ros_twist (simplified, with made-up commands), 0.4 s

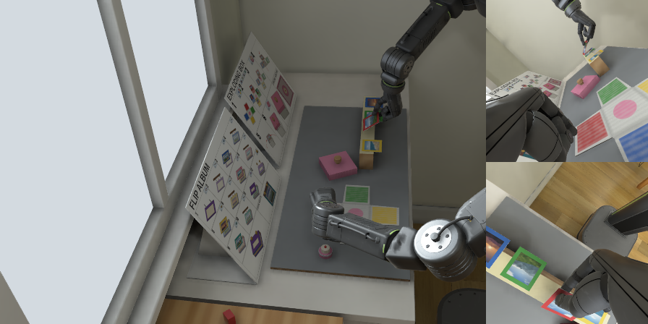R 463 -299 882, 68 -11 -73, -72 5 -69, 0, tips 12 32 104, 14 41 105, 5 37 55, -8 35 49, -18 33 45. L 555 69 831, 9 -39 -92, -21 89 -40, 0, tips 17 -37 67, 15 -40 105, 5 -37 63, -9 -34 55, -19 -32 50. Base. Camera 391 1156 1901, 26 -73 -63, -96 -25 -10

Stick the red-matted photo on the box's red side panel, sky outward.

right_twist: {linear: {x: 0.046, y: 0.142, z: -0.001}, angular: {x: 0.04, y: -0.07, z: -0.03}}
right_gripper: {position: 0.000}
right_thumb: {thumb_x: 0.002, thumb_y: -0.001, thumb_z: 0.003}
right_index: {index_x: 0.001, index_y: 0.003, index_z: 0.001}
right_middle: {middle_x: 0.000, middle_y: 0.000, middle_z: 0.000}
right_ring: {ring_x: 0.000, ring_y: 0.000, ring_z: 0.000}
right_little: {little_x: -0.001, little_y: 0.003, little_z: -0.003}
left_twist: {linear: {x: 0.000, y: 0.000, z: 0.000}, angular: {x: 0.00, y: 0.00, z: 0.00}}
left_gripper: {position: 0.000}
left_thumb: {thumb_x: 0.000, thumb_y: 0.000, thumb_z: 0.000}
left_index: {index_x: 0.000, index_y: 0.000, index_z: 0.000}
left_middle: {middle_x: 0.000, middle_y: 0.000, middle_z: 0.000}
left_ring: {ring_x: 0.000, ring_y: 0.000, ring_z: 0.000}
left_little: {little_x: 0.000, little_y: 0.000, little_z: 0.000}
cmd_vel: {linear: {x: 0.000, y: 0.000}, angular: {z: 0.000}}
